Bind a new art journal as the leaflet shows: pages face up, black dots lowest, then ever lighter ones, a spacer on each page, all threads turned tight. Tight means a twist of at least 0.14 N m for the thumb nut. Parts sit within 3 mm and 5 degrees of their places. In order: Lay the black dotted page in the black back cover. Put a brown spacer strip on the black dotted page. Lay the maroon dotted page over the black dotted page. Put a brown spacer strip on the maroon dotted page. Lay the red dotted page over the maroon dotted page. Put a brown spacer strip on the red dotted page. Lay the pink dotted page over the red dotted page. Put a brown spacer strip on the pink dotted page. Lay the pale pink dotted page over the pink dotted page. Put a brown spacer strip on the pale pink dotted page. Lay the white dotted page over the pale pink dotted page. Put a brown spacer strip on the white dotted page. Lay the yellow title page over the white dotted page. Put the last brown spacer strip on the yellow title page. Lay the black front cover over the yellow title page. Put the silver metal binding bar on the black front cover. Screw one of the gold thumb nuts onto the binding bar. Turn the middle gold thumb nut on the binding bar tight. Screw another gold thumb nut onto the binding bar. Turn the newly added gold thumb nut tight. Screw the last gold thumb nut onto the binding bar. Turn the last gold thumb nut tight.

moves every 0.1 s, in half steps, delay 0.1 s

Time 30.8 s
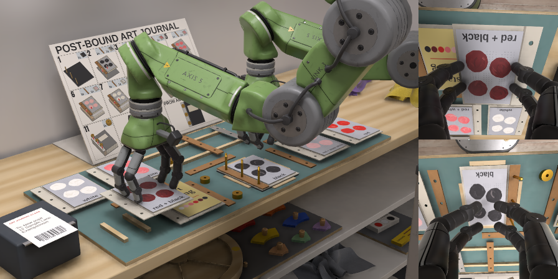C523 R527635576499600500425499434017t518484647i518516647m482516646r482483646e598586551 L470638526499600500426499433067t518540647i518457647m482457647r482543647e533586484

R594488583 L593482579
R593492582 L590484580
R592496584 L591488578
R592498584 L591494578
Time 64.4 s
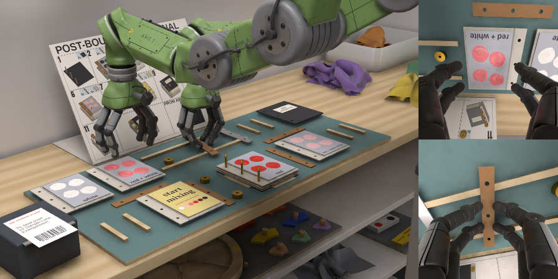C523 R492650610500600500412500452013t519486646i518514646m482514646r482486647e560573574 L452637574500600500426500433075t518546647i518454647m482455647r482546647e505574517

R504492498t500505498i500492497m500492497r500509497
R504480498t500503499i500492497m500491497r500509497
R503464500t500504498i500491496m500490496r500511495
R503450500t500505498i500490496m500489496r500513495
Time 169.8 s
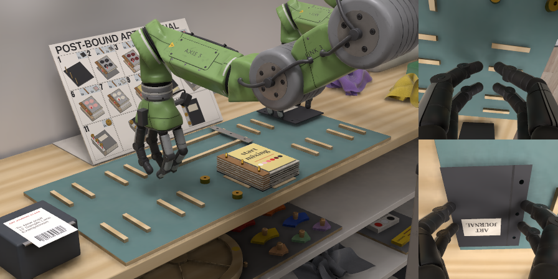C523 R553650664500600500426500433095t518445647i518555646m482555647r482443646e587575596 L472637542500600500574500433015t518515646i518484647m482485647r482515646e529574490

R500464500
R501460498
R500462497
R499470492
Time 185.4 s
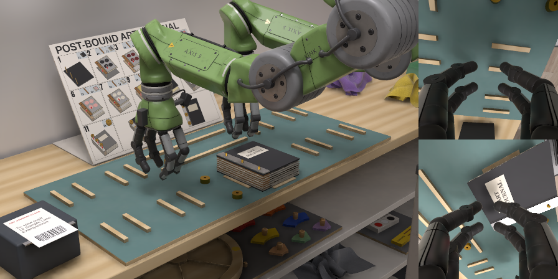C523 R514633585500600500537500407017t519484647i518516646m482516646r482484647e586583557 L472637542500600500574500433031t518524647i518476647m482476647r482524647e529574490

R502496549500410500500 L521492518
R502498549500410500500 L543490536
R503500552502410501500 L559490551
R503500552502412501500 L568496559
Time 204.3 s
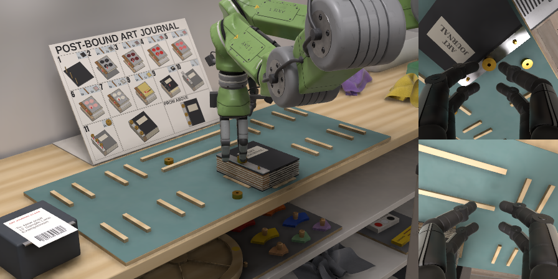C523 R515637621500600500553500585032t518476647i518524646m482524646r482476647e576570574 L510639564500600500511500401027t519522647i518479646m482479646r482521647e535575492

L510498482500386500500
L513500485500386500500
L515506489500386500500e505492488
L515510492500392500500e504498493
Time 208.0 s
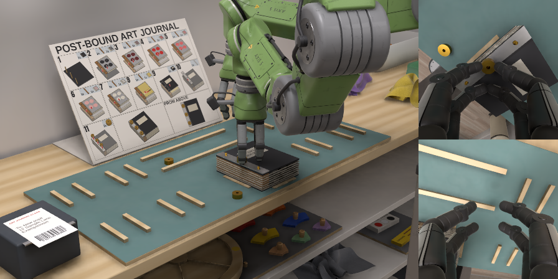C523 R515637621500600500553500585032t519476647i518524646m482524646r482476647e576569574 L519641565500600500504500600015t519515646i518484646m482493643r482505643e536586490

Lt500496499i500507497m500498501r500502501
Lt500497499i500506498m500497501r500503501
Lt499496498m500498500r500501500
Lt500498499i500504499m500501500
Lt500499500i500501500r500499500
L500494503500472500500t500501500i500499500m500501500
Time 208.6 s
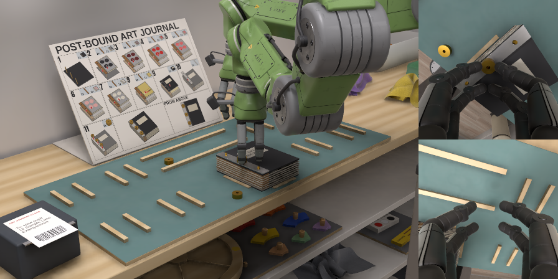C523 R515637621500600500553500585032t519476647i518524646m482524646r482476647e576569574 L519641565500600500504500600017t519516646i518483646m482491644r482507644e536586490

L499488510500428500500t500502500i500498500m500499500r500501500
L498488514500396500500t500502500i500498500m500497500r500502500
L495490515500386500500t500503500i500497500m500496500r500504500
L490494512500386500500t500503500i500497500m500491501r500510501
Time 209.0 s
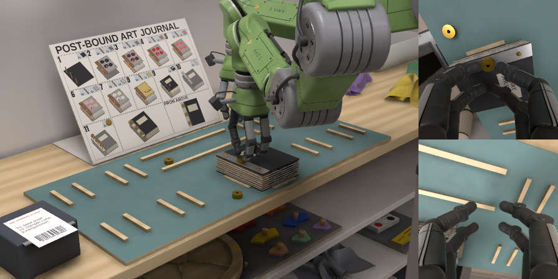C523 R515637621500600500553500585032t518476647i518524646m482524646r482476647e576569574 L518639567500600500452500588021t519518647i518481647m482490644r482508644e536584492

L487496510500386500500m500491502r500511502
L486498507500386500500m500492502r500510502
L486498504500384500500t500501500
L484498500500384500500m500497501e496492507
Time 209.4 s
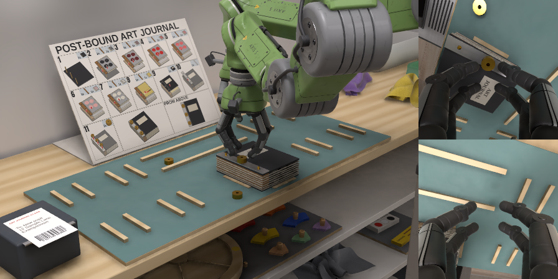C523 R515637621500600500553500585032t519476647i518524646m482524646r482476647e576569574 L515639569500600500403500526026t519521647i518479647m482481646r482519646e535580494

L483498496500384500500
L484498494500386500500
L485500490500386500500
L488500487500386500500
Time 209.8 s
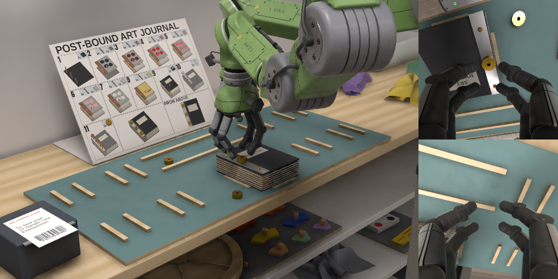C523 R515637621500600500553500585032t518476647i518524646m482524646r482476647e576569574 L512639569500600500416500446027t519522647i518479647m482479647r482521646e534578495

L492500485500384500500
L494498482500384500500
L496498480500386500500
L500498482500386500500
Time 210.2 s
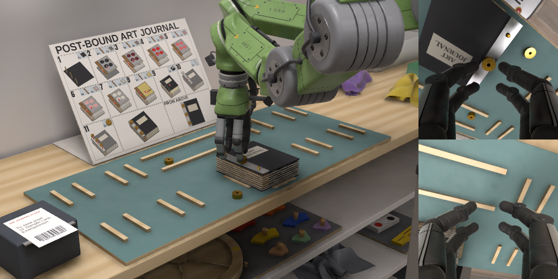C523 R515637621500600500553500585032t519476647i518524646m482524646r482476647e576569574 L510639566500600500482500402027t519522647i518479647m482479647r482521646e535575493

L504500483500386500500
L509500484500386500500e505490488
L511500484500384500500e505492485
L515502486500384500500e505492488
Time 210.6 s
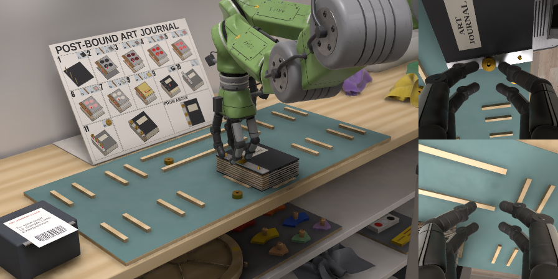C523 R515637621500600500553500585032t518476647i518524646m482524646r482476647e576569574 L511639562500600500560500420027t519522647i518479647m482479647r482521646e535572490

Re499504502 L516508490500386500500e503494490
L514508493500414500500e502504494
Re500506500 L507504495500458500500e503510497
hold
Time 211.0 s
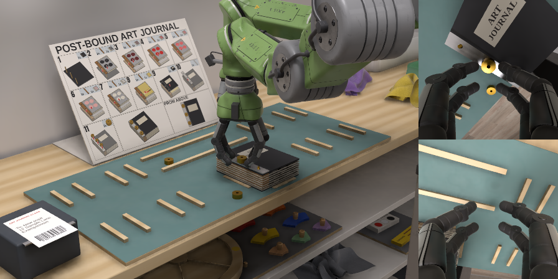C523 R515637621500600500553500585032t518476647i518524646m482524646r482476647e576570574 L513640560500600500597500476027t519522647i518479647m482479647r482521646e536571487

hold
Lt500499500m500501500
L501500498t500495500i500505500m500505500r500496500
L500502500
L500502500t500495500i500505500m500505500
L500502500500508500500t500499500i500504500m500504500r500496500
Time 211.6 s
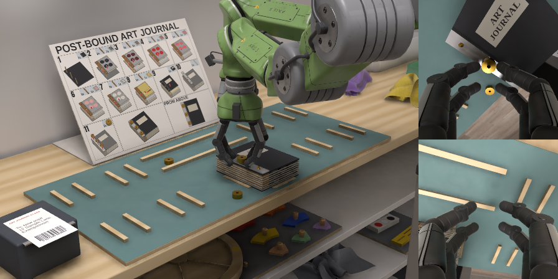C523 R515637621500600500553500585032t518476647i518524646m482524646r482476647e576570574 L513640560500600500597500477020t519518647i518482647m482482647r482518646e536572487

L494502500500546500500t500497499i500503499m500503499r500498500
L489500504500586500500t500494498i500508497m500507497r500494498
L486500507500610500500t500490496i500513495m500511495r500490496
L488500511500614500500i500513495m500510496r500490496
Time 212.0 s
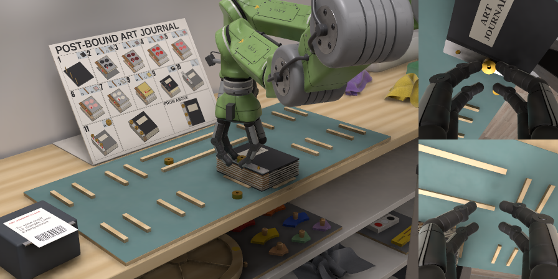C523 R515637621500600500553500585032t519476647i518524646m482524646r482476647e576570574 L512641561500600500586500449018t519517647i518483647m482487646r482515646e536573488

L490500512502614501500t499489496i500514495m500508497r500492497
L493498515502614501500m500504499
L497498516500616503500i500513495
L501500517500616500500r500497499
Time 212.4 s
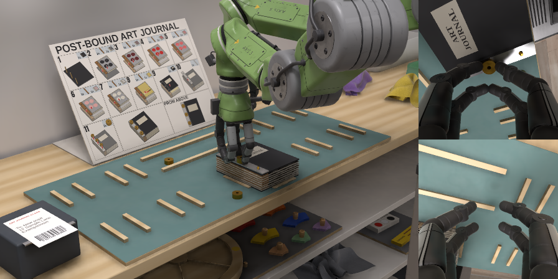C523 R515637621500600500553500585032t518476647i518524646m482524646r482476647e576570574 L510641564500600500522500402016t519516646i518484646m482494643r482507643e535576491

L504500517500616500500
L507498516500614500500
L510498513502614501500
L514500512502614501500
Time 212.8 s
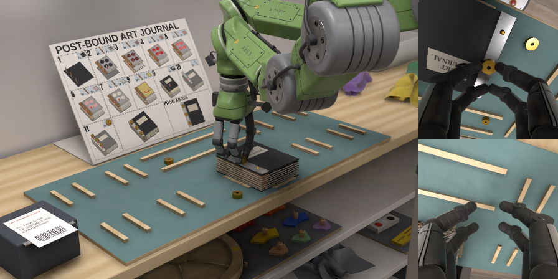C523 R515637621500600500553500585032t518476647i518524646m482524646r482476647e576570574 L511641567500600500443500418016t518516646i518484646m482494643r482508643e534578494

L516500509500616500500
L518498507500616500500
L519500503500616500500
L518500500502614501500
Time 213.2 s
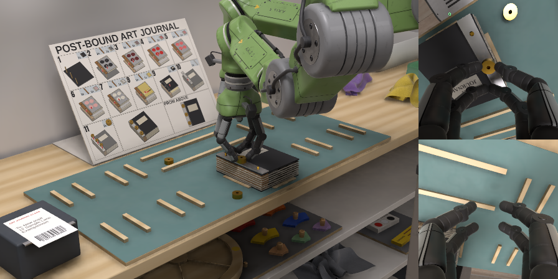C523 R515637621500600500553500585032t519476647i518524646m482524646r482476647e576570574 L513641569500600499401500486016t518516646i518484646m482494643r482508643e534581495

L518498494501614498500
L518498492501614498500
L516500490500616500500
L513500488500616500500
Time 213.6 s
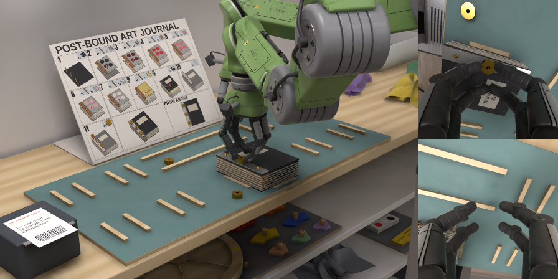C523 R515637621500600500553500585032t518476647i518524646m482524646r482476647e576570574 L517641568500600500422500563016t518515646i518483646m482494643r482508643e535583493

L509500484500616500500t500492497
L506500484500608500500
L505500488500570500500
L504500495500528500500
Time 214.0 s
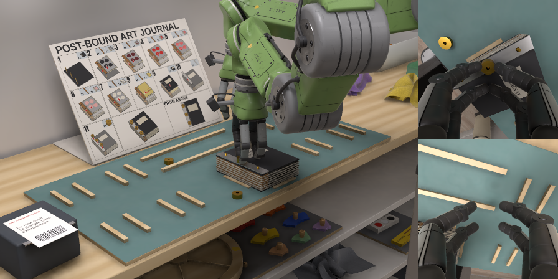C523 R515637621500600500553500585032t519476647i518524646m482524646r482476647e576570574 L518641565500600500492500600016t518515646i518483646m482494643r482508643e536586491

hold
hold
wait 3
L501498498t500494498i499511496m500502499r500498499
L502496501501492498500t500498500i500503500m500501500r500499500
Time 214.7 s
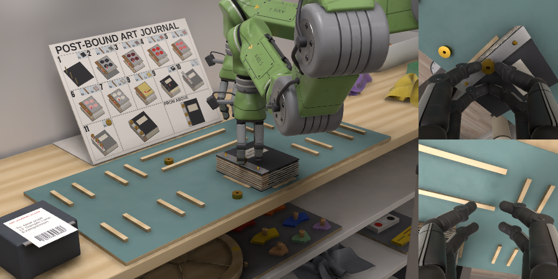C523 R515637621500600500553500585032t519476647i518524646m482524646r482476647e576570574 L518641565500600500504500600016t518515646i518483646m482494643r482508643e536586490

L500492506501454498500t500501500i500499500m500499500r500501500
L500490513500412500500t500501500i500499500m500498500r500502500
L497490516499390502500t500502500i500498500m500498500r500502500
L493490515500386500500t500503500i500497500m500497500r500503500
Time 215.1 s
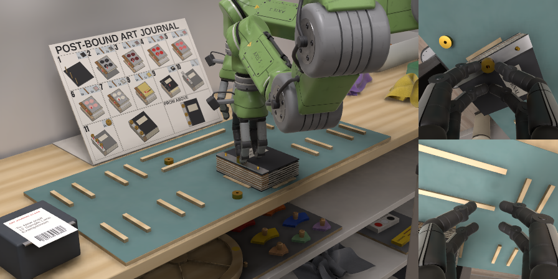C523 R515637621500600500553500585032t519476647i518524646m482524646r482476647e576570574 L518640566500600500473500596018t518516647i518482647m482493643r482509644e536585491

L490494512500386500500t500504500i500496500m500490502r500508502
L487498510500386500500i500498500m500489503r500509503
L485498505502384501500t500502500m500490503r500509503
L483498501502384501500m500493502
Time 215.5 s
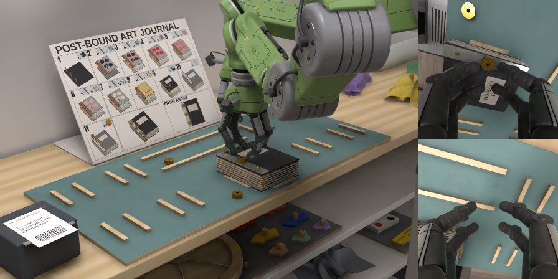C523 R515637621500600500553500585032t518476647i518524646m482524646r482476647e576570574 L516639569500600499411500546025t518520647i518479647m482486645r482515645e535581495

L484498497500386500500t500501500
L484498494500386500500r500502500
L485498493500386500500
L486500488500384500500
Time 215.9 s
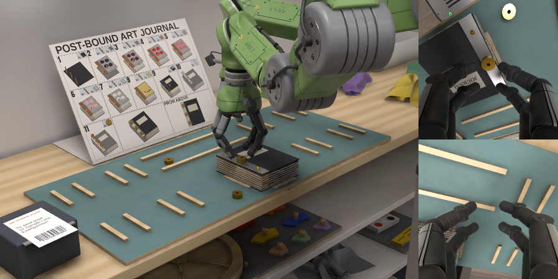C523 R515637621500600500553500585032t519476647i518524646m482524646r482476647e576570574 L512639569500600500406500467026t518521647i518479647m482479647r482520647e534578495

L489500485500384500500
L492498485500386500500
L496498483500386500500
L498500480500386500500
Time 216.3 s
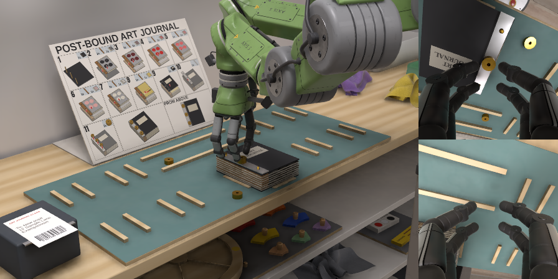C523 R515637621500600500553500585032t518476647i518524646m482524646r482476647e576570574 L510639567500600500461500408027t518522647i518479647m482479647r482521647e534575494

L503500481502386501500
L506498481500386500500
L509498484500384500500
L510500485500384500500
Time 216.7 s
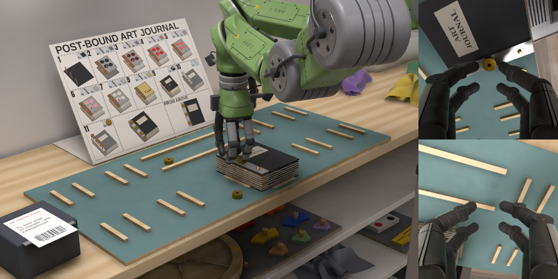C523 R515637621500600500553500585032t518476647i518524646m482524646r482476647e576570574 L510639563500600500540500408027t518522647i518479647m482479647r482521647e535571490

L515506489500386500500
L516510490500394500500
L512506495500430500500
hold
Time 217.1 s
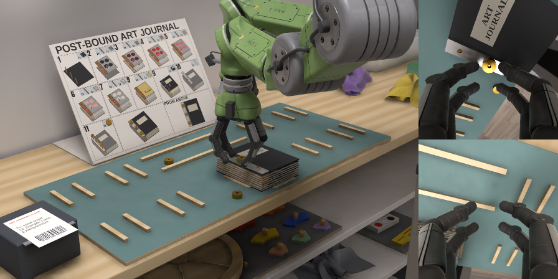C523 R515637621500600500553500585032t519476647i518524646m482524646r482476647e576570574 L512640561500600500594500466027t518522647i518479647m482479647r482521647e536568488

hold
hold
L501502498t500495500i500506500m500505500r500495500
hold
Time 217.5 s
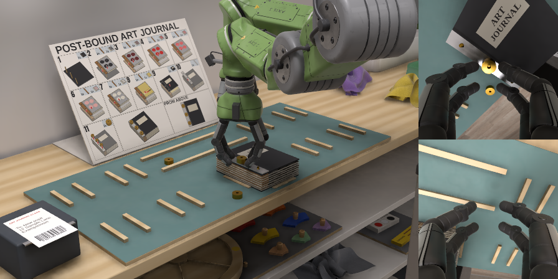C523 R515637621500600500553500585032t519476647i518524646m482524646r482476647e576570574 L513640561500600500597500477027t518521647i518479647m482479647r482521647e536568488

Re499498502 L501502498t500495500i500506500m500505500r500495500e500514500
L498502499500508500500t500499500i500502500m500501500r500499500
L493502502500546500500t500496498i500506497m500505498r500495498
L488500505500590500500t500493497i500510496m500508497r500492497
